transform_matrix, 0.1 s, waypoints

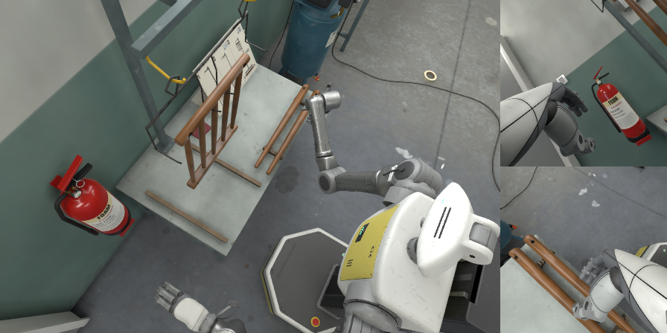R 491 -591 168, 70 -7 -71, -70 -21 -68, 48, tips 13 19 134, 25 82 135, 6 83 135, -11 83 131. L 552 397 343, 71 0 -71, -71 0 -71, 52, tips 13 -17 134, 25 -85 135, 7 -85 135, -11 -85 131. Base. Camera 418 316 1373, 13 -38 -92, -86 -50 9
right matrix: 0.101 -0.704 0.703 0.491 -0.975 -0.212 -0.073 -0.591 0.200 -0.678 -0.708 0.168; gripper: 0.048; thumb: 0.013 0.019 0.134; index: 0.025 0.082 0.135; middle: 0.006 0.083 0.135; ring: -0.011 0.083 0.131
left matrix: 0.005 -0.708 0.706 0.552 -1.000 -0.003 0.004 0.397 -0.001 -0.706 -0.708 0.343; gripper: 0.052; thumb: 0.013 -0.017 0.134; index: 0.025 -0.085 0.135; middle: 0.007 -0.085 0.135; ring: -0.011 -0.085 0.131
base: 0.000 0.000 0.000

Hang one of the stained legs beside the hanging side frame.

right matrix: 0.065 -0.707 0.704 0.483 -0.990 -0.132 -0.042 -0.600 0.122 -0.695 -0.709 0.147; gripper: 0.047; middle: 0.006 0.084 0.135
left matrix: 0.004 -0.701 0.713 0.551 -1.000 -0.002 0.003 0.396 0.000 -0.713 -0.701 0.344; gripper: 0.051
base: -0.001 0.001 0.000
